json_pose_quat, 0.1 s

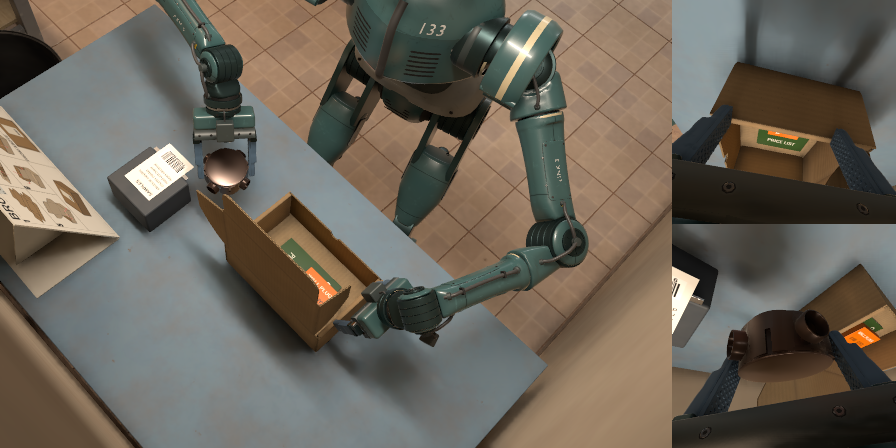R 426 -157 141, 43 34 -84, -66 75 -4, 85. L 489 199 94, -10 -47 -88, 98 -20 0, 100. Base. Camera 965 318 1359, -42 -18 -89, -55 83 9
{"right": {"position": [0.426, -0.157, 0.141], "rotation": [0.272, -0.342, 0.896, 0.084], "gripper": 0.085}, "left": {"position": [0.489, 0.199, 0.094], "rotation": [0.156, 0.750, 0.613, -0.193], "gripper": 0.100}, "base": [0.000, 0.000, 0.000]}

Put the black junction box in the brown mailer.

{"right": {"position": [0.436, -0.093, 0.140], "rotation": [0.219, -0.517, 0.817, 0.131], "gripper": 0.075}, "left": {"position": [0.488, 0.199, 0.089], "rotation": [0.155, 0.751, 0.614, -0.190]}}
